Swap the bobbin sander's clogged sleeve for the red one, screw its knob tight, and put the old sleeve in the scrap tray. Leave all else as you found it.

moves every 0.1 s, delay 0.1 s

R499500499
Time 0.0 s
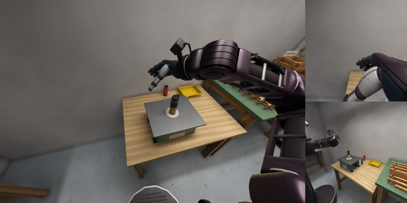C544 R496549327426567502500497600081t513490603i518589604m503590605r489590602l476588586e591546291 E495544

E490505
E467515
E440527
E424534
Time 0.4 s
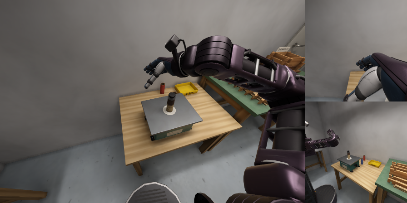C547 R486548327426567494490497599081t513490603i518589604m503590605r489590602l476588586e584545301 E489547

E432531
hold
hold
hold
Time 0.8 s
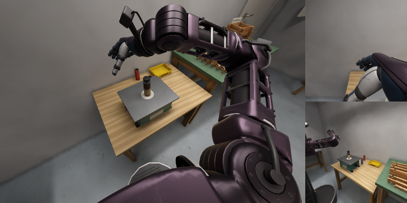C553 R464546323429567478467497594081t513490603i518589604m503590605r489590602l476588586e565543320 E476553

hold
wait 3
R499499499
R499496499e501497500
R499491499e501493500
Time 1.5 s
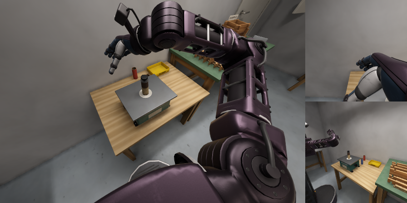C553 R463546323429567477466497594081t513490603i518589604m503590605r489590602l476588586e564543321 E475553

R499487499e501486499
R499483499e501482499
R499477499e501479500
R499473498e500476500
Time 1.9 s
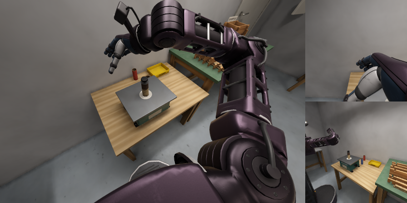C553 R463546323429567477466497594081t513490603i518589604m503590605r489590602l476588586e564543321 E475553

R499472498e500475500
R499474499e501476500
R499475499e501476500
R499475499e501475499
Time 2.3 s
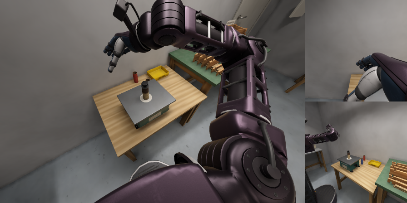C553 R463545323429567477466497594081t513490603i518589604m503590605r489590602l476588586e564541321 E475553

R499478499e501478500
R499478499e501479500
R499477499e501478500
R499476498e501476499
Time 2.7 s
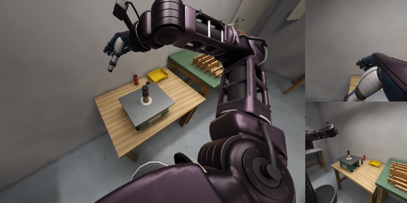C553 R463545323429567477466497594081t513490603i518589604m503590605r489590602l476588586e564541321 E475553

R499479498e501479499
R499481499e501482500
R499480499e501481500
R499478499e501479500
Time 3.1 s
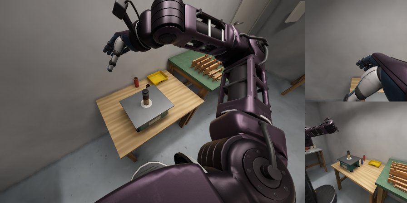C553 R463544323429567477466497594081t513490603i518589604m503590605r489590602l476588586e564541321 E475553

R499477498e501477499
R499480499e501480499
R499482499e501482500
R500481499e501481500
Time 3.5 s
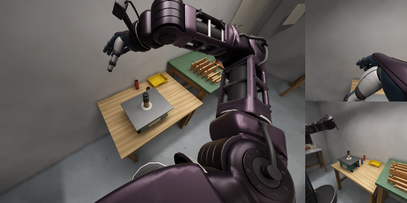C553 R463544323429567477466497594081t513490603i518589604m503590605r489590602l476588586e564542321 E475553

R499477499e501477500
R499475499e501475499
R499477498e501478500
R499477498e501478500
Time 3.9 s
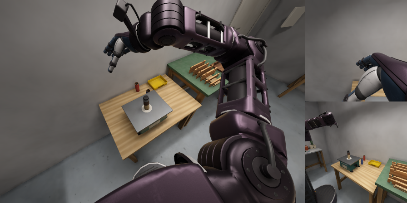C553 R463544323429567477466497594081t513490603i518589604m503590605r489590602l476588586e564541321 E475553

R499476499e501477500
R499476499e501476499
R499478499e501479499
R499482498e501482499
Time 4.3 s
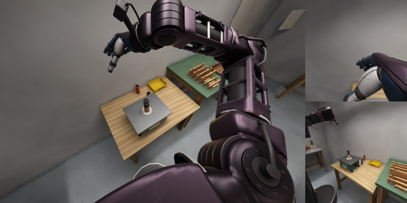C553 R463544323429567477466497594081t513490603i518589604m503590605r489590602l476588586e564541321 E475553

R499486498e501485500
R499490499e502488500
Re502495500
R499499499
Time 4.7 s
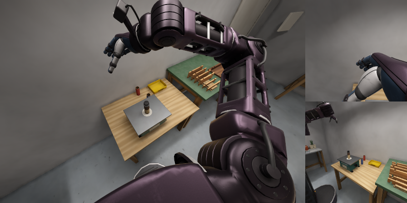C553 R463546323429567477466497594081t513490603i518589604m503590605r489590602l476588586e564543321 E475553

hold
hold
hold
hold
B501495504
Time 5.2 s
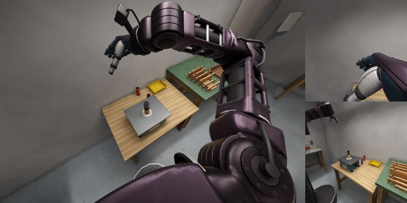C553 R463546323429567477466497594081t513490603i518589604m503590605r489590602l476588586e564544321 E475553

B502488510
B503479517
B504471524
B506463530
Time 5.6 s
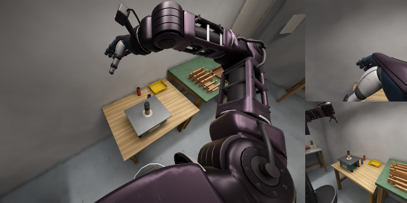C553 R463546323429567477466497594081t513490603i518589604m503590605r489590602l476588586e566544323 E475553

B508457536
B509452540
B510447544
B510443547
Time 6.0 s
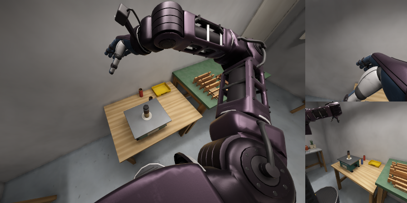C553 R463546323429567477466497594081t513490603i518589604m503590605r489590602l476588586e565544324 E475553

B511441549
B511440550
B511440550
B511441549
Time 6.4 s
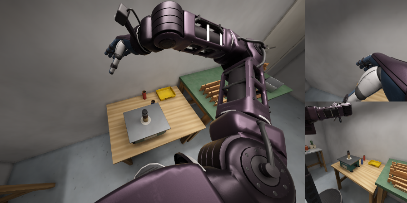C553 R463546323429567477467497594081t513490603i518589604m503590605r489590602l476588586e564544324 E475553

B511443548
R498500499 B510447544
B509451540
B507458535
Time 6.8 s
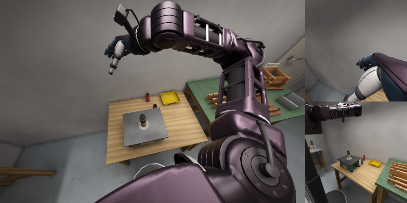C553 R463546323429567477466497594081t513490603i518589604m503590605r489590602l476588586e564543323 E475553

B506464530
B505471524
B503479517
B502488510
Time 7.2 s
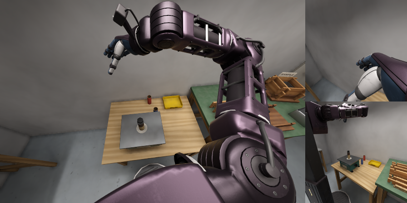C553 R463546323429567477466497594081t513490603i518589604m503590605r489590602l476588586e563543321 E475553

hold
hold
hold
hold
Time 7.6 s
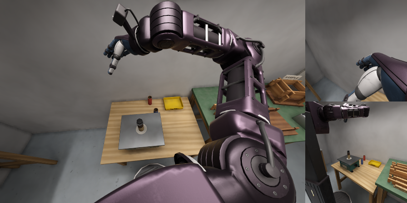C553 R463546323429567477466497594081t513490603i518589604m503590605r489590602l476588586e564543321 E475553

hold
R501500500
R499504499e500504500
R498510498e500511500
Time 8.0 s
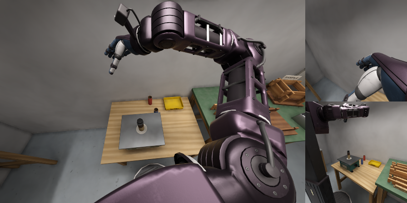C553 R463547323429567477466497594081t513490603i518589604m503590605r489590602l476588586e564544321 E475553

R498515498e501516499
R499514498e500514499
R499508499
hold
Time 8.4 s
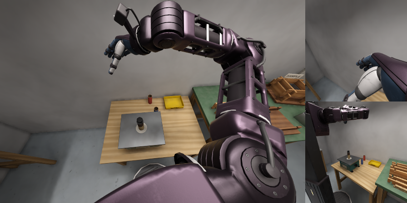C553 R463546323429567477466497594081t513490603i518589604m503590605r489590602l476588586e564543321 E475553

hold
R499500498
hold
hold
R499501499
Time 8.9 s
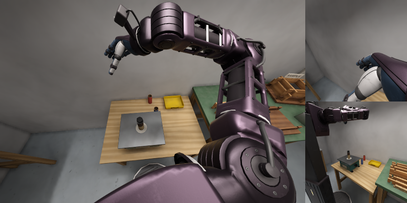C553 R463547323429567477466497594081t513490603i518589604m503590605r489590602l476588586e564544321 E475553

R495507499498501498500
R490519499494502495500e491500504
R483533499490503492500e484500507
R479548498488505489500e476501509
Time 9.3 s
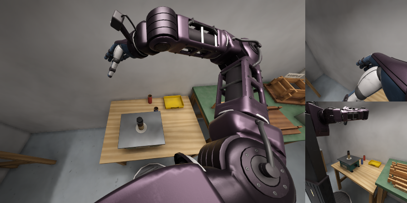C553 R460553323432569474469505595081t513490603i518589604m503590605r489590602l476588586e560543323 E475553

R478562496486507485500e469503511
R480575494486509481500e462503511
R485584492487511478500e458502510
R493590490491513475500e456503509
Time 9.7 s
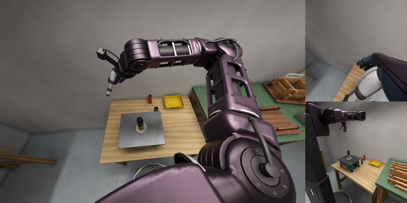C553 R453582321447578466484530594081t513490603i518589604m503590605r489590602l476588586e546545327 E475553

R503590491495514474500e453504506
R514588493500514473500e452505503
R523581497505513474500e453505500
R529570501509511476500e457504498
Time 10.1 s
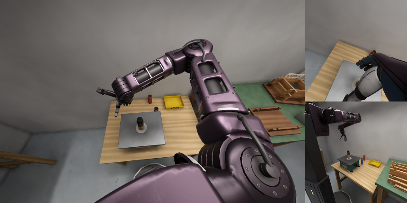C553 R460621319474593474516531594081t513490603i518589604m503590605r489590602l476588586e529547329 E475553

R532557506512510479500e459502496
R532543510514508482500e463503494
R528531512514506485500e469502494
R523522512513504489500e474501494
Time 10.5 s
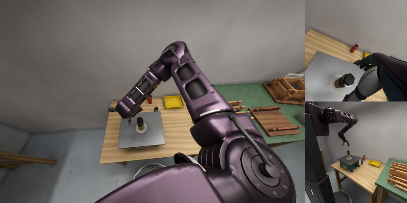C553 R472637323493599491530511595081t513490603i518589604m503590605r489590602l476588586e514548327 E475553

R516513510510502492500e481501495
R509506506e490500497
R503502501502500498500e497502499
R500500499e500501500
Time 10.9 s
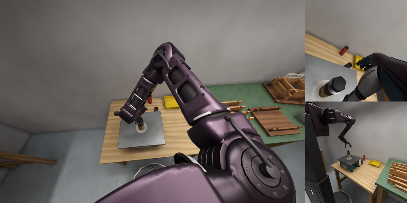C553 R476640327500600500532500595081t513490603i518589604m503590605r489590602l476588586e510548326 E475553

Re500502500
hold
Rt500501500i500499500m500499500r500499500l500499500
R499507499500503500500t500511501i500488501m500488500r500488500l500491504
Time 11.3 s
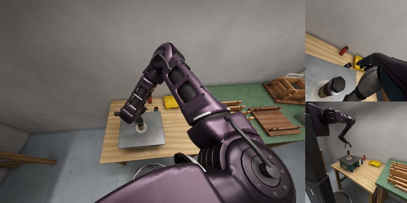C553 R476641327500600500532500595081t513490603i518589604m503589605r489590602l476587586e510548326 E475553

R498518501500507500500t500511501i500486501
R497526502500508500500t500514500i500487500m500488500r500489500l500492504
R497528502500507500500t500505501i500499500m500499500r500494500l501495502e491525496
R498525501501505500500t501518500i500492500m500495500r500494500l501495502e496523497
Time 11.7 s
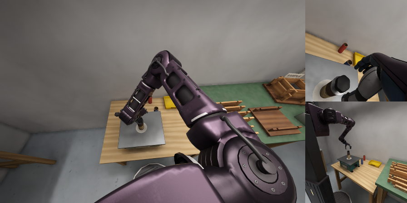C553 R476649328500600499540501592059t513504605i518574605m503576605r490576602l477578591e507557325 E475553

R499521499t500507500i500496500m500498500e502524498
R500517499t501519497i500489499m500494499e505521499
R500513499t499494500i500502500m500497500l500499500
R500508499500500500500t500492500
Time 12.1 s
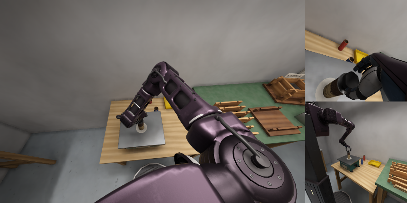C553 R475656328500600500542500591043t513514604i518567605m503572605r490572602l477574592e508564325 E475553

Rt500491500
R499501500t500496500
Rt500499500
Rt500501500
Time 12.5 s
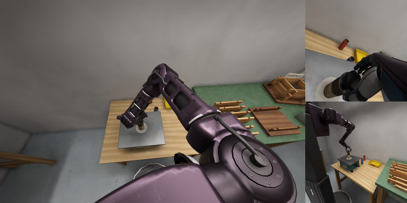C553 R476658328500600500542500591053t513506605i518572605m503572605r490572602l477574592e508565324 E475553

hold
hold
R499499498
hold
R499499498
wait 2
Rt500507500i500493500m500493500r500493500l500492500
Rt500512500i500488500m500488500r500488500l500488500
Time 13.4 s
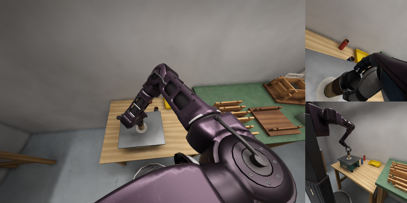C553 R475658328500600500542500591052t513507605i518572605m503571605r490572602l477574592e508565324 E475553

Rt500512500i500488500m500489500r500489500l500489500
Rt500504500i500499500m500500499r500495500l500497500
Rt501518496i500493498m500499498
Rt503531490i499486496m500495498
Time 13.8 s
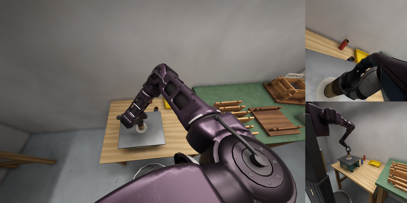C553 R475657328500600500542500591038t513514605i518564606m503563605r490561602l477562592e508565324 E475553

Rt503535487i499482495m500492498
R500499500500497500500t504535486i499479494m500489497r500499500l500499500
R500498500500493500500i500477494m501488497r500496500l500496500
R500499501500490500500e507500502
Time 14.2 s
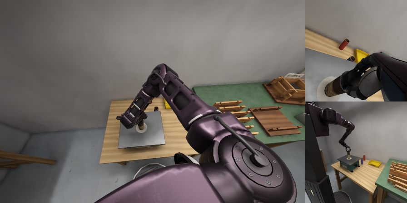C553 R475657328500600500540500592034t513518604i517565605m503563605r490560602l477563592e508565325 E475553

R500499501501488500500t502534486r500498500e512503503
R499499500501487500500t501534487i499478494
R499499501500484500500t499532488i499479495m501491498
R498499501500479500500t496529490i499481495m501492498
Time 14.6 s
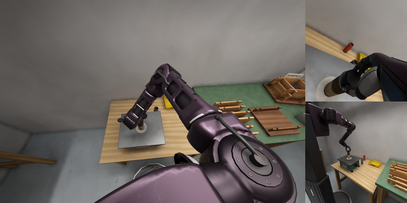C553 R475657328500600500525500597033t518517604i518564605m503561605r490557602l477559592e511565326 E475553

R498499500500472500500t494526492i500483497m501493499e522500505
R498499500500464500500t492524493i500485497m501495499e538507506
R498499500500457501500t491522494e551510505
R499499499500449501500t490520494i500486497e559510502
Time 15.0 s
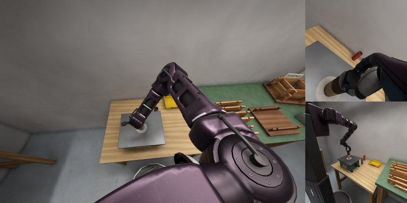C553 R475657328501600500486500599034t517517605i517564605m503562605r490557602l477559592e524567327 E475553

R499499499500444501500t494519495i500488498e561508498
R500499500500442500500t499521494i500488497e550500497
R501499500500441501500t502526492i499485496m501491497
R500499500500441501500t502529491i499484496m500490497
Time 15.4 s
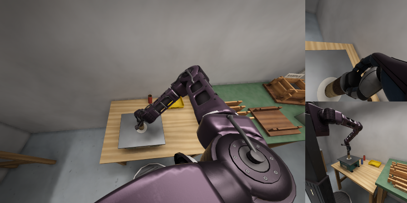C553 R475658328501600500422500563035t510516604i519563605m504563605r490557602l477559592e542567327 E475553

R499499500500441500500t503531489i499482496m500489497
R499499500500441500500t503534488i499481495
R499499500500441500500
R499498500500442500500t504533488e477502501
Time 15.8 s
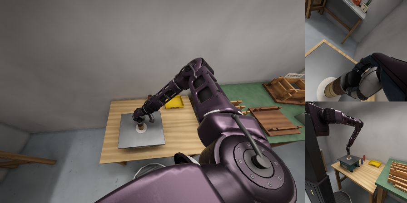C553 R475658328499600501401499488034t511517604i519563605m503563605r490557602l477559592e535560328 E475553

R498498500500441499500t504531489i498483496e481516498
R499499499500442499500t503530490i498484496m501490497e481527496
R499499499500441499500t502527491i499485496m501491497e472527494
R499499499500442499500t501525492
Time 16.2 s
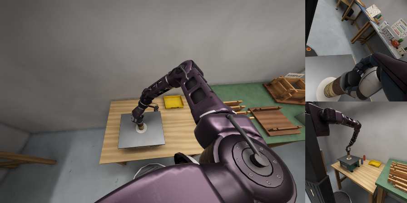C553 R475657328499600500448499415034t512517604i518563605m503563605r490557602l477559592e527568327 E475553

R499499499501441499500t502524493i499485497
R499499498501442499500
R499499498501441499500t502525492
R500499498500441499500t502526492e457498486
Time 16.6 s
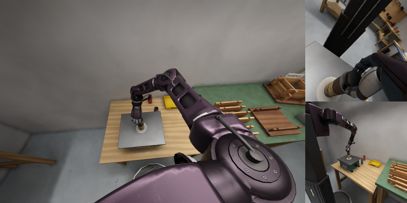C553 R475657328499600500515500401034t512516604i518563605m504563605r490557602l477559592e511572323 E475553

R500499498500441499500
R500499498501441499500t502527491i499484496e466488489
R500499498501442499500
R500499498501442500500
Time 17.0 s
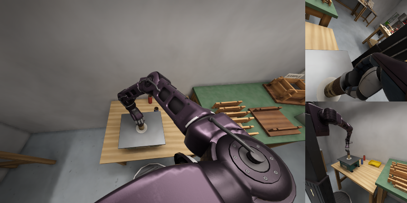C553 R476658328500600500581500442034t512516604i518563605m504563605r490557602l477559592e498568319 E475553

R501499498500442500500t503529491
R500499499500442500500e494485500
R501499499500442500500e501488503
R501499499500442500500e506489505
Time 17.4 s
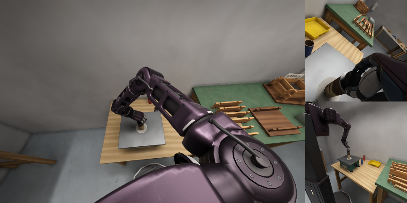C553 R476657328500600500598500518034t513516604i518563605m504562605r490557602l477559592e495562319 E475553

R501499499500442500500e514492508
R501499499500443500500e522498511
R501499499500442501500e535504515
R501499499500442501500e545509516
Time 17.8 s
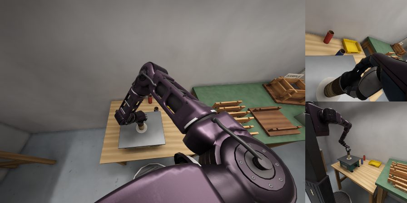C553 R476657328501600499556500583034t514516604i518563605m504562605r490557602l477559592e503561323 E475553

R501499500500442501500e545504514
R500499499500442501500t500528491e548501512
R500499499500447501500e551503509
R500499499500466501500
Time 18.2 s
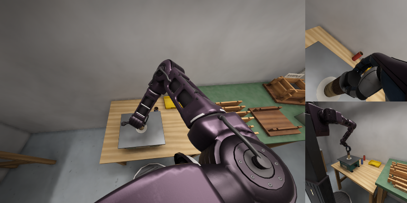C553 R475657328501600500479500598034t514516604i518563605m504562605r490557602l477559592e521563328 E475553

hold
hold
R500499499500501500500
Rt500514497i500492499m500496499e507504500
